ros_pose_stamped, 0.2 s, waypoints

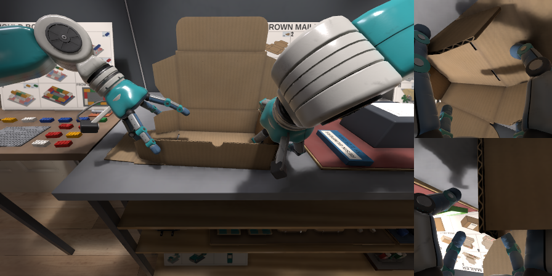R 448 -157 59, 68 -25 -69, 70 48 53, 74, tips 0 -42 123, 41 0 123, 0 45 123, -43 0 123. L 466 109 46, 2 -59 -81, -14 80 -59, 111, tips 0 50 126, 78 0 121, 0 -74 123, -74 0 122. Base. Head 0 36. Camera 161 0 241, 82 0 -58, 0 -100 0
right_pose: {position: {x: 0.4481, y: -0.1570, z: 0.0592}, orientation: {x: 0.502, y: 0.768, z: 0.091, w: 0.386}}
right_gripper: {position: 0.0740}
right_thumb: {thumb_x: 0.0000, thumb_y: -0.0424, thumb_z: 0.1232}
right_index: {index_x: 0.0405, index_y: 0.0000, index_z: 0.1234}
right_middle: {middle_x: 0.0000, middle_y: 0.0450, middle_z: 0.1225}
right_ring: {ring_x: -0.0426, ring_y: 0.0000, ring_z: 0.1229}
left_pose: {position: {x: 0.4656, y: 0.1089, z: 0.0463}, orientation: {x: 0.070, y: -0.948, z: 0.311, w: 0.011}}
left_gripper: {position: 0.1113}
left_thumb: {thumb_x: 0.0000, thumb_y: 0.0503, thumb_z: 0.1264}
left_index: {index_x: 0.0781, index_y: 0.0000, index_z: 0.1206}
left_middle: {middle_x: 0.0000, middle_y: -0.0743, middle_z: 0.1225}
left_ring: {ring_x: -0.0744, ring_y: 0.0000, ring_z: 0.1222}
base: {forward: 0.0000, left: 0.0000, turn_left: 0.000}
head: {pan: 0.001, tilt: 0.620}

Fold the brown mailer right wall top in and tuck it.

right_pose: {position: {x: 0.4499, y: -0.1581, z: 0.0439}, orientation: {x: 0.497, y: 0.778, z: 0.077, w: 0.377}}
right_gripper: {position: 0.0599}
right_thumb: {thumb_x: 0.0000, thumb_y: -0.0425, thumb_z: 0.1232}
right_index: {index_x: 0.0375, index_y: 0.0000, index_z: 0.1235}
right_middle: {middle_x: 0.0000, middle_y: 0.0391, middle_z: 0.1236}
right_ring: {ring_x: -0.0423, ring_y: 0.0000, ring_z: 0.1229}
left_pose: {position: {x: 0.4646, y: 0.1108, z: 0.0288}, orientation: {x: 0.076, y: -0.946, z: 0.315, w: 0.018}}
left_gripper: {position: 0.1261}
left_thumb: {thumb_x: 0.0000, thumb_y: 0.0738, thumb_z: 0.1219}
left_index: {index_x: 0.0730, index_y: 0.0000, index_z: 0.1221}
left_middle: {middle_x: 0.0000, middle_y: -0.0742, middle_z: 0.1226}
left_ring: {ring_x: -0.0731, ring_y: 0.0000, ring_z: 0.1228}
base: {forward: 0.0002, left: 0.0000, turn_left: 0.000}
head: {pan: 0.002, tilt: 0.619}
